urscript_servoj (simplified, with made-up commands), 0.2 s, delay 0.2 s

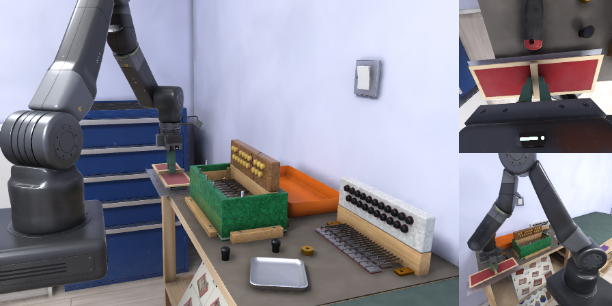R joints -54 44 94 0 43 54, 388 341 39, 0 -1 -100, 1 -100 1, 13. Torso joints 487. Base. Camera 161 -893 387, 32 92 -23, 95 -32 1
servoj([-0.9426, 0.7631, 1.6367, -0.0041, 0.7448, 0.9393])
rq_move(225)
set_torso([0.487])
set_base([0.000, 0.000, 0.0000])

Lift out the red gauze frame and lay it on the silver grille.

servoj([-0.9450, 0.7814, 1.6437, -0.0087, 0.7131, 0.9453])
rq_move(174)
